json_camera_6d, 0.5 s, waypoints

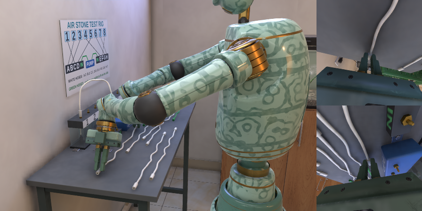R -101 90 1400, 10 72 69, -97 -8 23, 10. L -196 207 999, -12 97 -19, 98 9 -19, 10. Base. Camera 1304, 0 -96 -28
{"right": {"position": [-0.101, 0.090, 1.400], "rotation": [-0.220, 0.689, -0.691, -0.970, -0.082, 0.227], "gripper": 0.010}, "left": {"position": [-0.196, 0.207, 0.999], "rotation": [0.168, 0.211, 0.963, 0.978, 0.085, -0.189], "gripper": 0.010}, "base": [0.000, 0.000, 0.000]}

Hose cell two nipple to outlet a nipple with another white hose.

{"right": {"position": [-0.112, 0.022, 1.357], "rotation": [-0.512, 0.286, -0.810, -0.850, -0.309, 0.427], "gripper": 0.000}, "left": {"position": [-0.183, 0.144, 0.988], "rotation": [-0.183, -0.217, 0.959, 0.955, 0.192, 0.226], "gripper": 0.000}, "base": [0.000, 0.000, 0.000]}
